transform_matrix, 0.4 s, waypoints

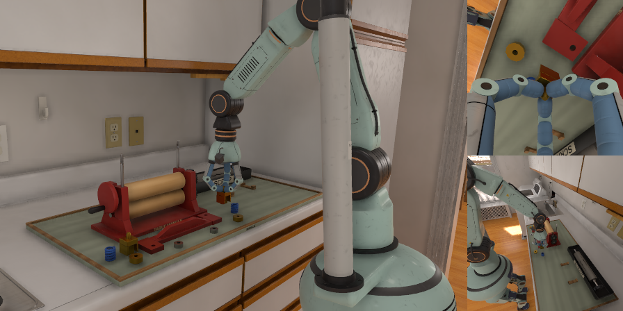R 353 42 88, 0 0 -100, 100 4 0, 6, tips 0 -11 132, 9 5 132, -11 6 132. Base. Camera -379 868 426, 63 -75 -21, -76 -65 4
matrix: -0.039 0.999 -0.003 0.353 0.999 0.039 0.002 0.042 0.002 -0.002 -1.000 0.088; gripper: 0.006; thumb: 0.000 -0.011 0.132; index: 0.009 0.005 0.132; middle: -0.011 0.006 0.132
base: 0.000 0.000 0.000

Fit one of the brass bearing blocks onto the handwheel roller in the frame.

matrix: -0.024 1.000 -0.002 0.410 1.000 0.024 0.002 0.061 0.002 -0.002 -1.000 0.179; gripper: 0.000; thumb: 0.000 -0.003 0.126; index: -0.002 -0.001 0.122; middle: 0.001 -0.001 0.122
